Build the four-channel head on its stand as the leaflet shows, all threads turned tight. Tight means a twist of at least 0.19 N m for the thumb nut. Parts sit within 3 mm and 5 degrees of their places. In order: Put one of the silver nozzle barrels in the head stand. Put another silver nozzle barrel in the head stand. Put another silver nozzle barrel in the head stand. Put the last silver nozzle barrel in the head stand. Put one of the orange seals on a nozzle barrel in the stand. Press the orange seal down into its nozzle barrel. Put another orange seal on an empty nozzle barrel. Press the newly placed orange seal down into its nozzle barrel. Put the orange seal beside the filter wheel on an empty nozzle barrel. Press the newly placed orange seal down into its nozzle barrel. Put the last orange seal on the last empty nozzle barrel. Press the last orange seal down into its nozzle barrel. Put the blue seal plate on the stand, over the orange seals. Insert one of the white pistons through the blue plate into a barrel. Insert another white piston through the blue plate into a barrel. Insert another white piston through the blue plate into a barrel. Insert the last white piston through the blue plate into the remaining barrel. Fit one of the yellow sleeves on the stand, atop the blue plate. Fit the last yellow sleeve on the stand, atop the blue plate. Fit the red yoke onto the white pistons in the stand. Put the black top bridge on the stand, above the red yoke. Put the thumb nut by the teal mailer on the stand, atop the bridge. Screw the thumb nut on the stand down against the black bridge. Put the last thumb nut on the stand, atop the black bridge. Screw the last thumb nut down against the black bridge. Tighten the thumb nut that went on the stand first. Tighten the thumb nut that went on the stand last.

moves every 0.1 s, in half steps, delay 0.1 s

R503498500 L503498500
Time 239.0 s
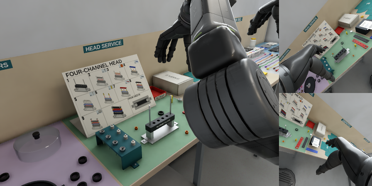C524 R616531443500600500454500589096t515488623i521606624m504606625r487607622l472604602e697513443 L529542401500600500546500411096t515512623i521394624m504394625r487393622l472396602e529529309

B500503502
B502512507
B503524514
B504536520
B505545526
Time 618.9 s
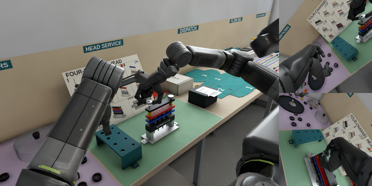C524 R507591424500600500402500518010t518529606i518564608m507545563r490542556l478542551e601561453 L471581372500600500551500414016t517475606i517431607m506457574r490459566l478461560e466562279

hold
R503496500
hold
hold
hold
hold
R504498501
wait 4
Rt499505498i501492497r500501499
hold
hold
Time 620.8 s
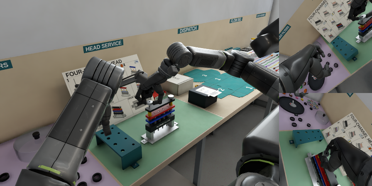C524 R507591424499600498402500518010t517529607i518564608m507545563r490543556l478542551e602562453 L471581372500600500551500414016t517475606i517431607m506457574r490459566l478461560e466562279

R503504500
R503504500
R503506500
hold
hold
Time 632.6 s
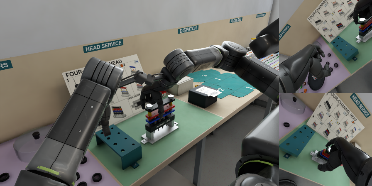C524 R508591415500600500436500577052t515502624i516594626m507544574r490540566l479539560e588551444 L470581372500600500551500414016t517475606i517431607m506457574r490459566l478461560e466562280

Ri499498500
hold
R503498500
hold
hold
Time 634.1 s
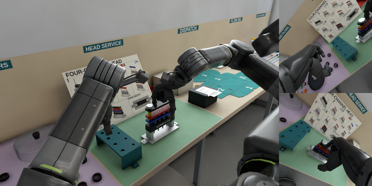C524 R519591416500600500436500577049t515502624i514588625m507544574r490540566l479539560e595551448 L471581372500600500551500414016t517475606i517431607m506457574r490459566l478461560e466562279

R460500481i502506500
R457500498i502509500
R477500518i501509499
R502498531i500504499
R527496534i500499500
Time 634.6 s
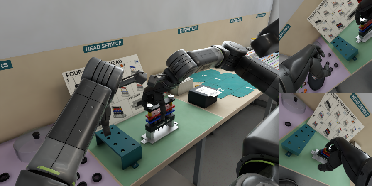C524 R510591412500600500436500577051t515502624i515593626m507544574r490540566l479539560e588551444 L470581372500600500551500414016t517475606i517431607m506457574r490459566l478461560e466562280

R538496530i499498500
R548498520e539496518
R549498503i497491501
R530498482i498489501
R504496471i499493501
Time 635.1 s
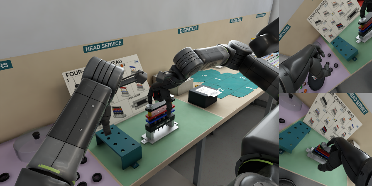C524 R518591418500600500436500577052t515502624i515594625m507544574r490540566l479539560e596551448 L471581372500600500551500414016t517475606i517431607m506457574r490459566l478461560e466562280

R480500466i500499500
R468500469i501503500
R458500480i503506500
R455500497i503509500
R465500521i502510499
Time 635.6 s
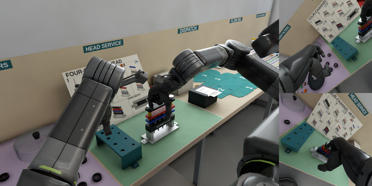C524 R514591411500600500436500577047t515502624i515585626m507544574r490540566l479539560e589550444 L471581372500600500551500414016t517475606i517431607m506457574r490459566l478461560e466562280

R483498534i500504500
R511496530i499499500
R534498515
R552498513
R558498515e548496522
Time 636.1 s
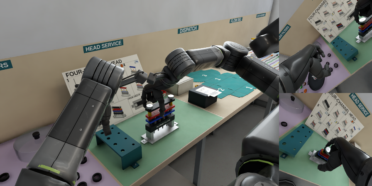C524 R511591417500600500436500577052t515502624i516594625m507544574r490540566l479539560e590551446 L471581372500600500551500414016t517475606i517431607m506457574r490459566l478461560e466562280

R555498495i498491501
R539498469i499490501
R503498465i500497500
R472498475i501500500
R451498482
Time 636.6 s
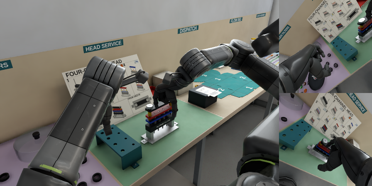C524 R520591414499600500436500577049t515502624i514589625m507544574r490540566l479539560e596550448 L471581372500600500551500414016t517475606i517431607m506457574r490459566l478461560e466562279

R447500484i501503500
R453500508i501509500
R470500535i500509500
R503498537i500502500
R532496521i500499500
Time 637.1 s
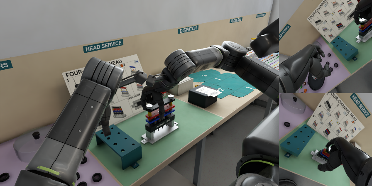C524 R509591414500600500436500577051t515502624i515593626m507544574r490540566l479539560e588551444 L470581372500600500551500414016t517475606i517431607m506457574r490459566l478461560e466562280

R552496513e540494519
R559498513i499497500
R555498495i498491501
R538496468i499490501
R504498464i500496500
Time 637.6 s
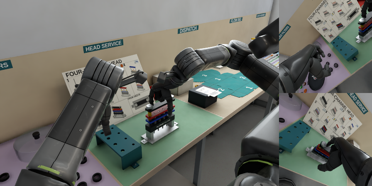C524 R519591418500600500436500577051t515502624i515593625m507544574r490540566l479539560e597551449 L471581372500600500551500414016t517475606i517431607m506457574r490459566l478461560e466562280

R473498476i500501500
R452498485
R446498486
R453500508i502508500
R465500534i501509499
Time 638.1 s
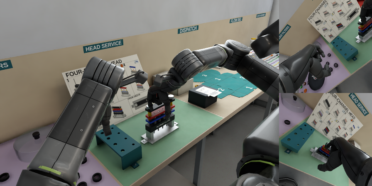C524 R513591411500600500436500577047t515502624i514584626m507544574r490540566l479539560e589550444 L471581372500600500551500414016t517475606i517431607m506457574r490459566l478461560e466562280

R485498534i500502500
hold
Ri500499500
Ri500499500
hold
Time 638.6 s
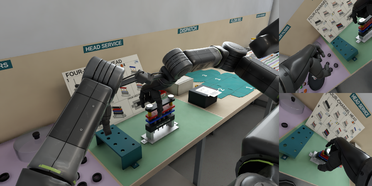C524 R508591416500600500436500577051t515502624i515592626m507544574r490540566l479539560e588551444 L471581372500600500551500414016t517475606i517431607m506457574r490459566l478461560e466562280

hold
hold
hold
Rt500502499i500498498
Rt501505496i500492490
Rt501511488i501488482
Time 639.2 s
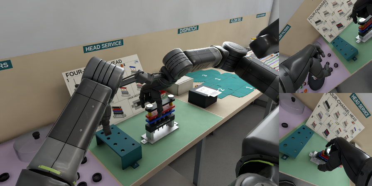C524 R508591416500600500436500577050t515503624i515591625m507544574r490540566l479539560e588551444 L471581372500600500551500414016t517475606i517431607m506457574r490459566l478461560e466562280

Rt501511484i501489485
Rt500509487i501491492
Rt500507492i500496498
Rt500503497i501496499
Rt500504499i500498500
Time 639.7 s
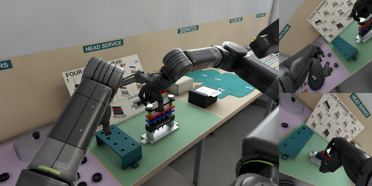C524 R508591416500600500436500577027t516517607i516574608m507544574r490540566l479539560e588551444 L471581372500600500551500414016t517475606i517431607m506457574r490459566l478461560e466562280

Rt500501500i500498500
hold
Ri500499500
Rt500503499i500497499m500500498r500500499l500500499
R503498500500498500500t500499500i500499500m499500500r499500500l501500500
R503500502500484500500t501501500i500501500m500500501l500500501
R501502506500466500500r500500501l500500501e527506517
R502502511500444500500t500501500
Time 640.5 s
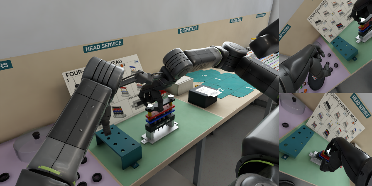C524 R508591416500600500433500574022t516521606i517571607m506544574r490540566l479539559e589552445 L471581372500600500551500414016t517475606i517431607m506457574r490459566l478461560e466562280

R502504511500426500500
R502506514500416500500
R499506514500412503500
R499504514500412503500
R501504513499412502500
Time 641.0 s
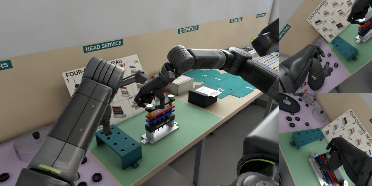C524 R507593419501600500403501522021t517522606i517572607m507544575r490540566l479539560e599560452 L471581372500600500551500414016t517475606i517431607m506457574r490459566l478461560e466562279

R501504513500412500500
R501506516502412501500
R499506514502412501500
R501506513500416500500
R501504508500432500500
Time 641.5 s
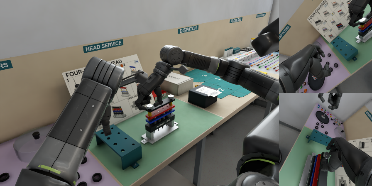C524 R507594423500600500413500450021t517522606i517572607m507544575r490540566l479539560e598571453 L471581372500600500551500414016t517475606i517431607m506457574r490459566l478461560e466562279

R503502507502452501500
R502498504502474501500
Re494494498
R503498500
hold
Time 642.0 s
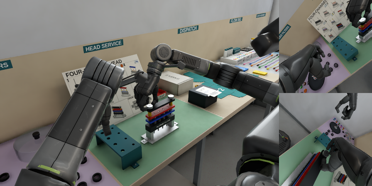C524 R506595424500600500437500422021t517522606i517572607m507544575r490540566l479539560e591573450 L471581372500600500551500414016t517475606i517431607m506457574r490459566l478461560e466562279

hold
Rt501505500i501495500
Rt501511500i501489500
Rt500503500i500498500m500500499r500500499l500500499
Rt500507497i501494497m500500497r500500498l500500498
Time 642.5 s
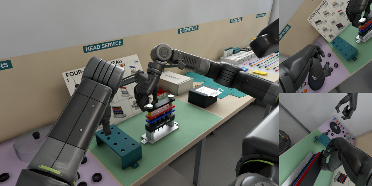C524 R506595424500600500437500422015t517526606i517567608m507544575r490540566l479539560e592572450 L471581372500600500551500414016t517475606i517431607m506457574r490459566l478461560e466562280

Rt501513494i502489493r500500497l501500497
Rt502517493i503484492m500500497r500500497
Ri503486493m500500497r500500497l501501497
Rt502517492i503483492m500500497r500500497
Rm500500497r500500497l500500498
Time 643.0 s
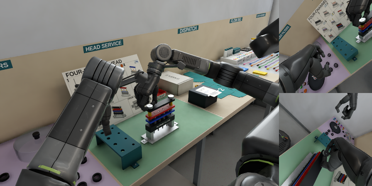C524 R506595424500600500437500422009t518530606i518565606m507544571r490540563l479539557e592573450 L471581372500600500551500414016t517475606i517431607m506457574r490459566l478461560e466562280

Rm500500497r500500497l500500498
R503498500500500500500m500500497l500500498
R504498498500506500500m500500497r500501497l500501498
R505498496500540500500
R506498495500576500500m500501497l500501498
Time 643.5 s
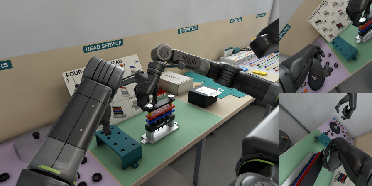C524 R506595424500600500436500423008t518531606i518564607m507544566r490540559l479540553e592573451 L471581372500600500551500414016t517475606i517431607m506457574r490459566l478461560e466562279

R505496496500598500500r499501499
R505496496500594500500e539460511
R502496497500564503500
R502496497500528503500r500502499l500501499
hold
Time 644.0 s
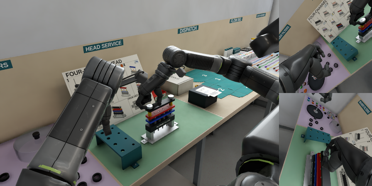C524 R507595424500600500402500479009t516530605i518564607m507545563r490541557l478541551e602567454 L471581372500600500551500414016t517475606i517431607m506457574r490459566l478461560e466562279

hold
R502496497500538500500
R502498497500578500500
R502498497500600500500
R501496498500596500500
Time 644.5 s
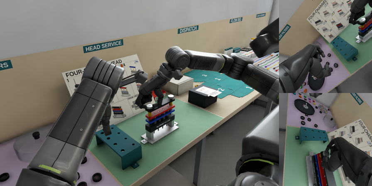C524 R507595424500600500400500505009t516531605i518564607m507545563r490543556l478542550e602564454 L471581372500600500551500414016t517475606i517431607m506457574r490459566l478461560e466562279

R501496498502564501500
R501496498502530501500e484478488
hold
hold
hold
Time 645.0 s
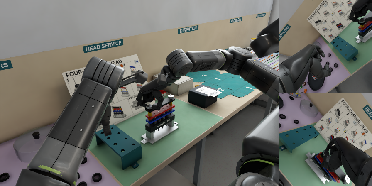C524 R507595424500600500413500549009t516531605i518564607m507545563r490543556l478542550e598557451 L471581372500600500551500414016t517475606i517431607m506457574r490459566l478461560e466562279

R501496498501538498500
R501498498501576498500
R501498498500598500500
R500496500502596501500e431474453
R500496500503564500500
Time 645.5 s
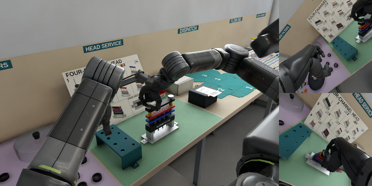C524 R507595424500600499439500579009t515531605i518564607m507545563r490543556l478542550e590554446 L471581372500600500551500414016t517475606i517431607m506457574r490459566l478461560e466562279

R502496501
hold
R502496501500502500500t506517492
hold
hold
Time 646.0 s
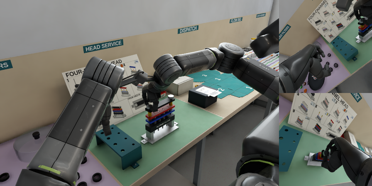C524 R507595424500600500463500593009t515531605i518564607m507545563r490543556l478542550e584552442 L471581372500600500551500414016t517475606i517431607m506457574r490459566l478461560e466562280

R502498501500520500500e489478485
R502498501500540500500e477454464
R502496501500552500500e472444453
R502496501500550500500e472452453
R502496501500534500500
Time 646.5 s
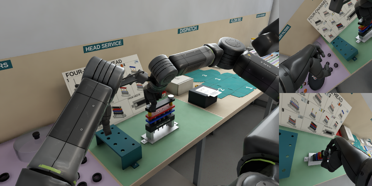C524 R507595424500600500483500599009t516530606i518564607m507545563r490543556l478542550e581545437 L471581372500600500551500414016t517475606i517431607m506457574r490459566l478461560e466562279

hold
hold
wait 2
R503496502t503509497i501492497
R503496502500502500500t501500500i500499500
Rt500499500i500501500
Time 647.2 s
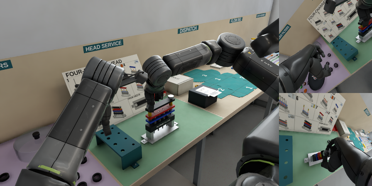C524 R507595424500600500498500600009t516530606i518564607m507545563r490543556l478542550e579542433 L471581372500600500551500414016t517475606i517431607m506457574r490459566l478461560e466562280

R504498501500500500500t500498500i500501500
R504498501500484500500t500498499i500501499
R503498502500466500500t500497499i500502499
R502498501500442500500t500493500i499507500m500499504r500498503l500499503e542498530
R502498501500424500500t501492501m500498507r500497504
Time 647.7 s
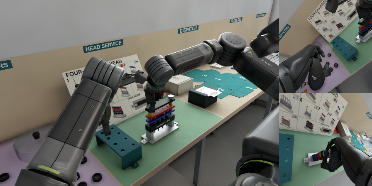C524 R508595424500600500487500599014t516527606i518567606m507545563r490543556l478542550e582542435 L471581372500600500551500414016t517475606i517431607m506457574r490459566l478461560e466562280

R503496500500412500500t501495501i499504501m500498507r500498506l501498506
R503498500500410500500t501499501m500500506l501499503e562522547
R503498500499410502500t500501500m500501505l501498503
R501498498499410502500r500500502l501499503
R503498500499410502500r500500502
